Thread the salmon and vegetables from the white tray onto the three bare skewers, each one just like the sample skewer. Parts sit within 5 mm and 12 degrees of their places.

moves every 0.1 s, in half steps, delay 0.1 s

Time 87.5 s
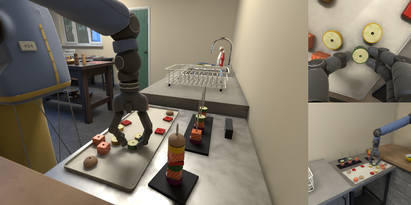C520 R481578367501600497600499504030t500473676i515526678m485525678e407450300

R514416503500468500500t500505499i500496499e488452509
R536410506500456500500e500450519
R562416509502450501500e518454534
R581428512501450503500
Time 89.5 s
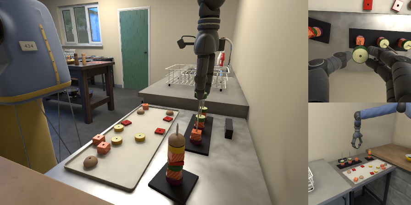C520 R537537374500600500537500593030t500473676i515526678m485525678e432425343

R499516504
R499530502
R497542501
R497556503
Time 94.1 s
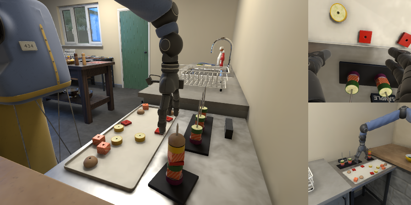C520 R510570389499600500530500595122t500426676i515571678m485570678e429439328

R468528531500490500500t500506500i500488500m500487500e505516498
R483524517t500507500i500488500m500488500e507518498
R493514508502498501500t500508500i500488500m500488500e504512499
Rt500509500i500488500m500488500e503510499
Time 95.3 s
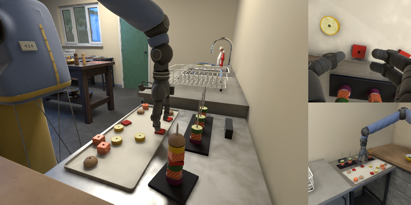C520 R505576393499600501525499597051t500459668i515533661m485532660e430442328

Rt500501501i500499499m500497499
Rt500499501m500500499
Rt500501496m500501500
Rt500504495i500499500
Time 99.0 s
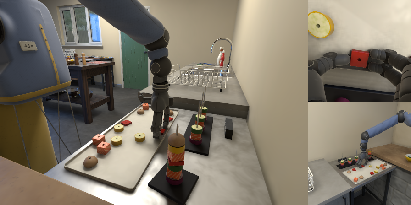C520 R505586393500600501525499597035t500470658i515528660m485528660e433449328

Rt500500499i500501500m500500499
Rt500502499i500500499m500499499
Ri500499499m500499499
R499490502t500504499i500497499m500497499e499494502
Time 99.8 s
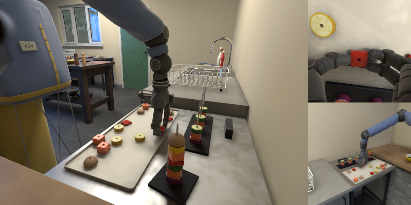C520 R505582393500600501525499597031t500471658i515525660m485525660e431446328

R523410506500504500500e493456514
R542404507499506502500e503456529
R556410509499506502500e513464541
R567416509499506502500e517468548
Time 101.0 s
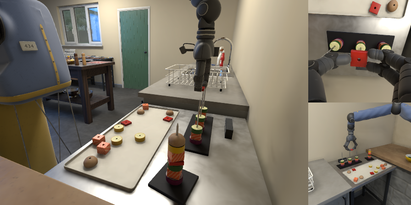C520 R544542398499600501536500593031t500471658i515525660m485525659e442431358

hold
hold
hold
hold
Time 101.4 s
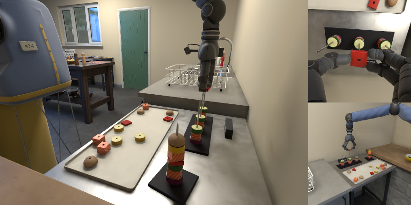C520 R546542398499600500537500593031t500471658i515525660m485525659e444432361

hold
hold
R497498503
R497498503
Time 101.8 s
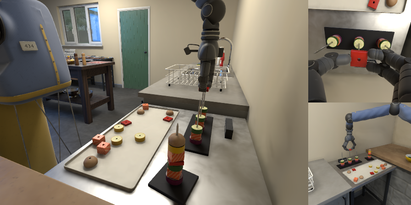C520 R546542398499600500536500593031t500471658i515525660m485525659e444432361

hold
hold
R497506503500502500500
R497514503e507512505
R497526501
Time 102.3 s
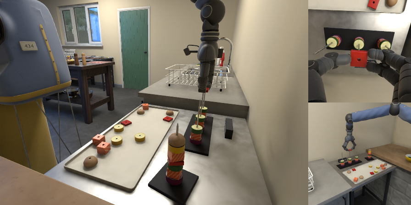C520 R546544398499600500537500593031t500471658i515525660m485525659e444433360

R499534502
R499546502
R499554502
R497558503
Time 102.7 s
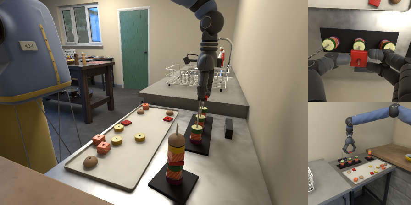C520 R546553398499600500537500593031t500471658i515525660m485525659e445437360

R497558503
R499550504e512536502
R497542503e509528503
R499528504
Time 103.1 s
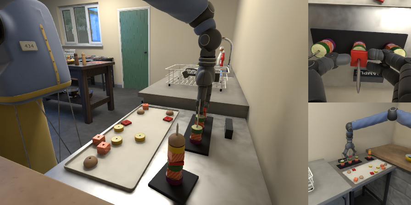C520 R546565398499600500537500593031t500471658i515525660m485525659e447444359

R497520501
R497510501
hold
hold
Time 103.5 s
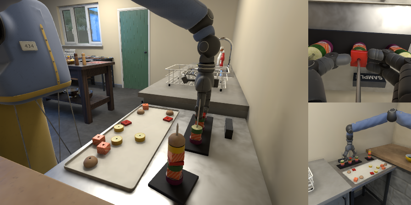C520 R546569398499600500537500593031t500471658i515525660m485525659e448447358

hold
hold
R499496502
R499494502
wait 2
Rt500504498m500498500
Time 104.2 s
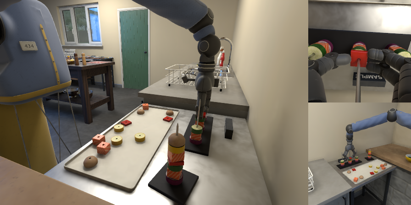C520 R546569398499600500537500593031t500471658i515525660m485525659e448447358

hold
Rt500502499i500498499m500499500
R497496501t500499500i500499500m500500499
R497494503t500498500i500501500m500501499
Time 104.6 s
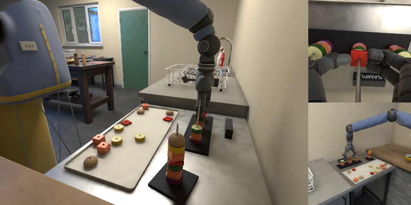C520 R546569398499600500537500593032t500471658i515525660m485525660e448447358

Rt500497500i500503500m500503500
R497488503t500496501i500504500m500504500
R494474504t500497500i500505500m500505500
R477470511
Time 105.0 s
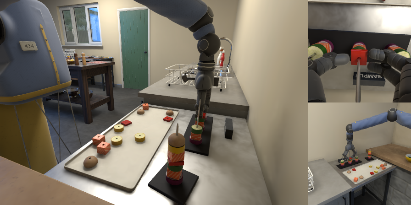C520 R546567398499600500537500593038t500467659i515528660m485528660e448446358

R450478522
R439488527500498500500
R446496527500494500500e488490481
R459502526500478500500t500501500e494490494
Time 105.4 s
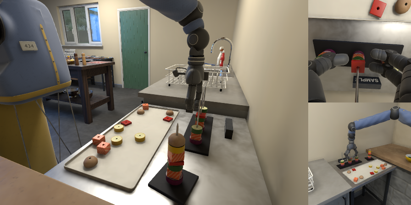C520 R536563402500600500536500593042t500466658i515531660m485531660e444442352

R471504522499454502500e498488506
R479502518501438503500m500500501e500484513
R481504519502434501500e499482515
R479504516500434500500
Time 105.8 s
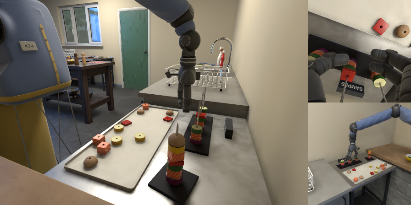C520 R530565406499600500501500600041t500467658i515531660m485531660e442437352

R479504516500432500500e502498505
R481504519500432500500e503510497
R483508519500432500500
R483508519500434500500e504506506
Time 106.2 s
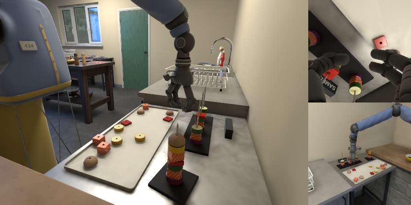C520 R526567409499600500452500588041t500467658i515531660m485531660e442435353

R482506521500434500500e504512499
R482506521500434500500
R483506519500432500500
R483504519500432500500e505508504
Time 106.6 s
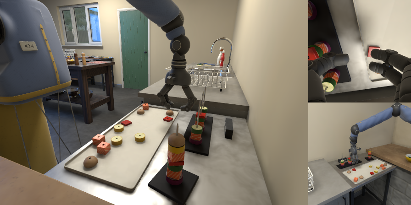C520 R523569413499600500415499553041t500467658i515531660m485531660e442434354

R483504519500434500500e506514500
R483508517500434500500e504498512
R483506517500434500500e505502510
R482504521500432500500e506512502
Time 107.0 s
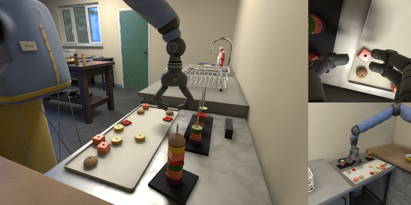C520 R519571417499600500400499499041t500467658i515531660m485531660e442433355

R483506519500434500500
R483508517500434500500e508510507
R486510514500432500500e508516503
R490514511500434500500e507510509
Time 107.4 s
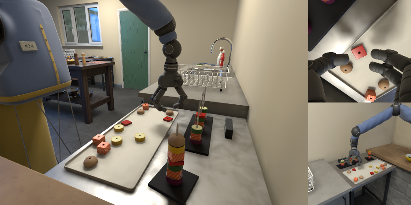C520 R516573420499600499410499457041t500467658i515531660m485531660e442434356

R493516508500436500500e509516505
R496510505500450500500e508526494
R497506501500476500500e507524492
hold
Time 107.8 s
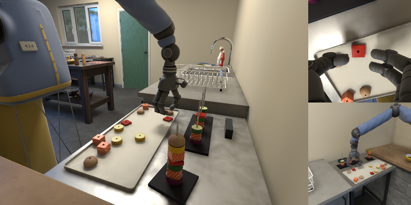C520 R515576421499600499435499424041t500467658i515531660m485531660e443436356

hold
hold
R499510504501500503500
R499526504502500505500
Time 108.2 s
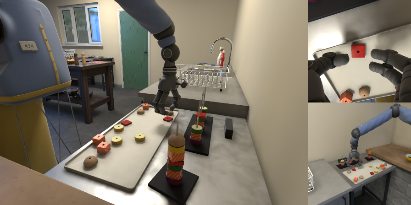C520 R515577421498600500435499424041t500467658i515531660m485531660e444438356

R499538502
R501538503499500502500
R499530504
R497520503
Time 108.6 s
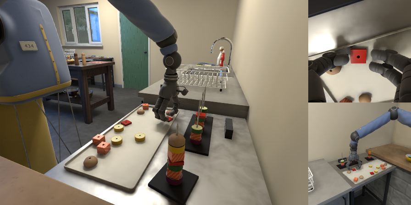C520 R515584421496600500436497424041t500467658i515531660m485531660e446442356

R497508501
hold
hold
Rt500504501i500496501m500495500
Rt500505501
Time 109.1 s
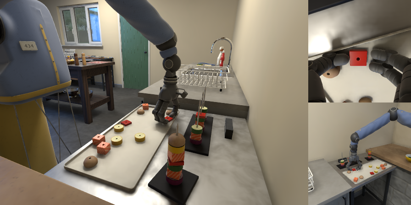C520 R515586421496600500436498424041t500467658i515531660m485531660e447444357

Ri500495500m500495499
Rt500503500i500495500m500495500
Rt500498500i500499500m500500499
Rt500500499i500499499m500499499
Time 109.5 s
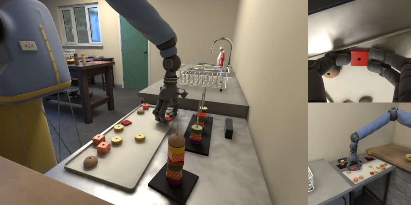C520 R515586421496600500436498424032t500471659i515526660m485526661e447444357

Rt500502499i500498499m500498499
Rt500503499m500497499
R499496502t500504499m500496499
R499488502i500497499
R499478502500502500500
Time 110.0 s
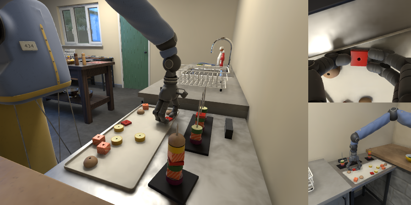C520 R515586421496600500436498424032t500471658i515526660m485526660e447444357

R499464502500512500500
R499454502500522500500
R501450503500542500500
R505450504500558500500
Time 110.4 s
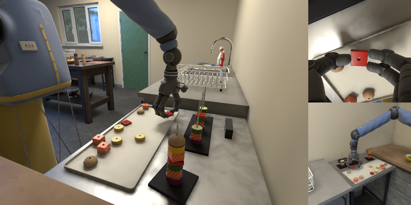C520 R515578421497600501427498432031t500471658i515525660m485525660e445441355

R512452502500566500500e497502490
R516454502500568500500e499504496
R523456502498568499500e502506501
R527458501498566499500
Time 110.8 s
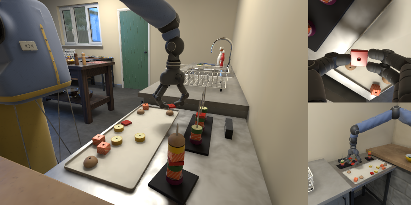C520 R519567421498600502402498482031t500471658i515525660m485525660e443441352

R531458503500566500500
R534462501499566502500
R535462502497568501500
R537462503498568499500e512504526
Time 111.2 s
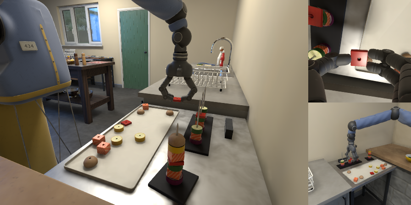C520 R527559421498600502405498532031t500471658i515525660m485525660e445443353

R537462503498566499500e508484532
R535460502498566499500e507478539
R535460502498566499500e508474543
R536462500498568499500e511488540
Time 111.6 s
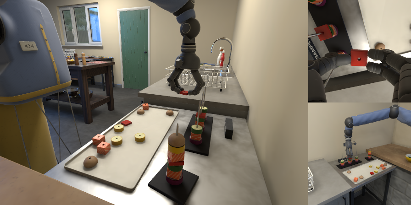C520 R535552421499600502433498574031t500471658i515525660m485525660e446438360

R537460503498566499500e512490545
R538464501498568499500e511492546
R539466503498566499500e515500548
R540472501498566499500e515500552
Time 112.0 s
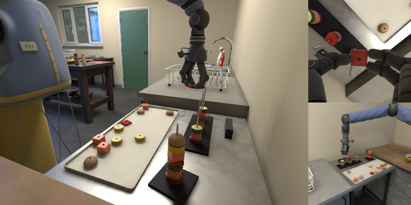C520 R543545421500600501471499596031t500471658i515525660m485525660e447435367

R542482502498566499500e518508557
R542488502498566499500e519512560
R540496501500560500500e522524557
R534500501500548500500e522534546
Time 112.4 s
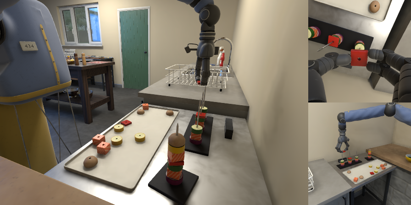C520 R552542421499600500520500598031t500471658i515525660m485525660e450435378

R519504500498528499500e516530531
Re509518516
hold
hold
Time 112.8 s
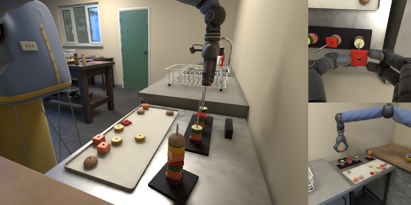C520 R556542421499600500537500593031t500471658i515525660m485525660e452439383

R497504503
R497514501
R497528501
R497536501
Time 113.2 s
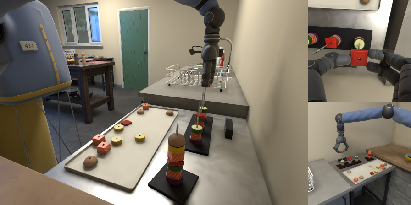C520 R556546421499600500537500593031t500471658i515525660m485525660e453441382

R497546501
R497554503
R497558503e511540500
R497558503e510540501
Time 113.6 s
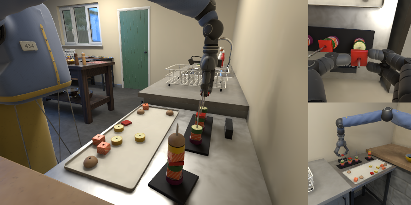C520 R556556421499600500537501593031t500471658i515525660m485525660e454446381

R497550503e510540501
R497542501e509536503
R497530501e508526507
R499520504
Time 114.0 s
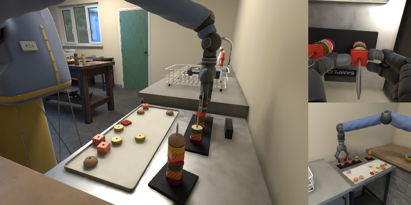C520 R556567421499600500537501593031t500472658i515525660m485525660e456453380

R499508504
hold
R497498501
hold
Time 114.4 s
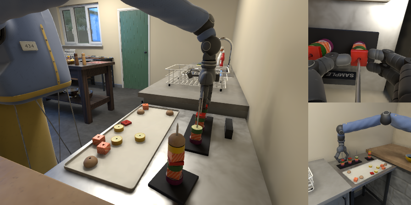C520 R556569421500600500537500593031t500472658i515525660m485525660e456454380

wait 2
R497496503t500502499i500499500m500499500
R497494503t500501500i500499500m500499500
Rt500498500i500502500m500501500
R497492501502502501500t500497500i500503500m500503500
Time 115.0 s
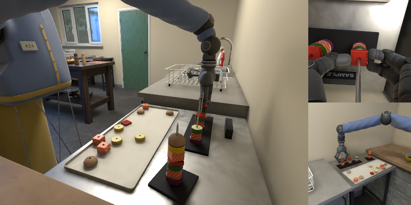C520 R556569421500600500537500593033t500471659i515526660m485526660e456453380

R497482503502504501500t500496500i500504500m500504500
R490472505500506500500i500504500m500504500
R465474515498508499500i500503500m500503500
R437482522500512500500m500502500
